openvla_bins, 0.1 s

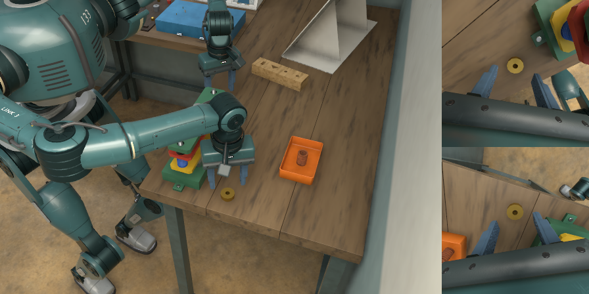R 15 78 924, 1 70 72, -99 12 -10, 60. L -2 -169 1171, 0 71 71, -91 29 -29, 60. Base. Camera 765, -2 -71 -70

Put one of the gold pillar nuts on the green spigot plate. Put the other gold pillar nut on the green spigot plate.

128 132 131 128 128 128 138 128 131 131 128 128 128 139 128 128 128
